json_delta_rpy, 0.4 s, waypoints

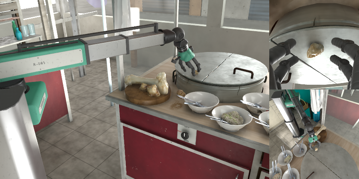R 342 -892 155, 13 -41 -90, 95 31 0, 62, tips 18 -39 147, 18 39 147, -18 39 147, -18 -39 146. Camera -937 -371 707, 89 -13 -44, -17 -99 -4

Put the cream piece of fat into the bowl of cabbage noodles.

{"arm": {"position": {"x": 16.7, "y": -43.3, "z": -14.9}, "rotation": {"roll": 9.2, "pitch": 2.9, "yaw": 0.2}, "thumb": {"thumb_x": 0.0, "thumb_y": -0.2, "thumb_z": 0.0}, "index": {"index_x": 0.0, "index_y": 0.2, "index_z": -0.5}, "middle": {"middle_x": 0.0, "middle_y": 0.2, "middle_z": -0.5}, "ring": {"ring_x": 0.0, "ring_y": -0.3, "ring_z": 0.0}}}
